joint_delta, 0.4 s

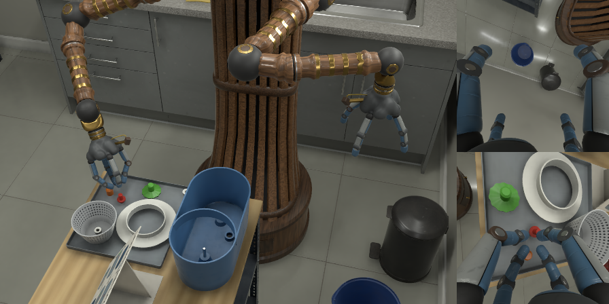R joints 90 71 -119 110 73 -41 69, 581 -399 76, 37 37 -85, 69 -72 0, 28, tips 0 -24 179, 24 0 179, 0 24 179, -24 0 179. L joints -27 89 89 132 -89 -92 -42, 443 480 349, 2 -1 -100, -47 -89 0, 195, tips 0 110 179, 110 0 179, 0 -110 179, -110 0 179. Torso joints 433. Base. Camera 1845 336 1638, -68 -17 -71, -21 98 -3

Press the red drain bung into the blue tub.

R486453506498369486665501t500500500i500500500m500500500r500500500 L500500501500501500500500 B500500500
